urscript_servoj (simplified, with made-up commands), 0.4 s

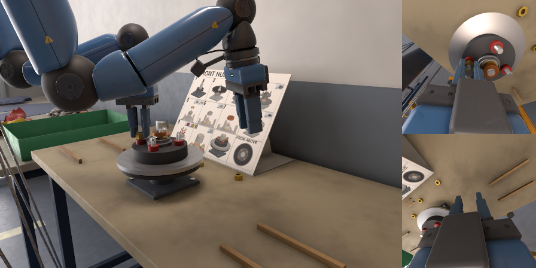R joints 25 8 110 0 -110 0, 462 -392 187, 14 -6 -99, -42 -91 0, 34. L joints -51 14 95 0 -108 92, 355 -121 139, 0 0 -100, 66 -75 0, 20. Torso joints 837. Base. Camera -22 -810 341, 62 74 -26, 76 -65 -2
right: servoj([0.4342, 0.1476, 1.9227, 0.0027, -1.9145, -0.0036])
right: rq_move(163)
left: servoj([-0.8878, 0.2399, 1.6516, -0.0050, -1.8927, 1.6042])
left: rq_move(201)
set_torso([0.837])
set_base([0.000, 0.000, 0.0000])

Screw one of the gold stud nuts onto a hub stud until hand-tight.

left: servoj([-0.8873, 0.2382, 1.6557, -0.0040, -1.8910, 0.7432])
left: rq_move(255)
set_base([0.000, 0.000, 0.0001])
